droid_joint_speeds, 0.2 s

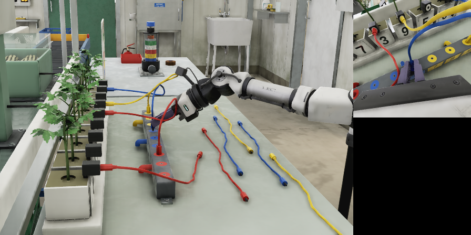R joints -50 71 93 111 144 48 -45, 856 -149 69, 73 -40 -55, -48 -88 0, 11. Torso joints 673. Base. Camera 1233 958 432, -35 -89 -29, -93 36 2

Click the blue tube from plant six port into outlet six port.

[-0.01, -0.05, 0.03, -0.02, 0.05, -0.02, 0.00, 1.00, -0.001, 0.000, 0.000, 0.00]
